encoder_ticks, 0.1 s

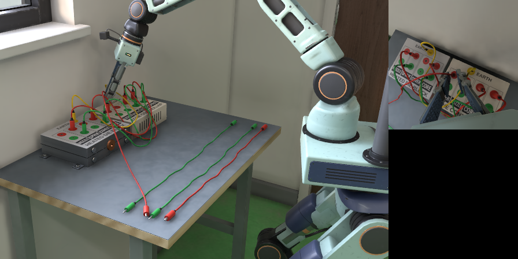R joints 22 43 9 75 12 45 -45, 700 -125 116, 36 15 -92, 36 -93 -1, 21. Torso joints 288. Base. Camera 200 1249 640, 15 -90 -40, -98 -18 3
2301,2532,2154,2907,2180,2557,1541,21,288,0,0,2048

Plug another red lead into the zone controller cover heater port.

2299,2529,2153,2901,2179,2566,1544,21,288,0,0,2048
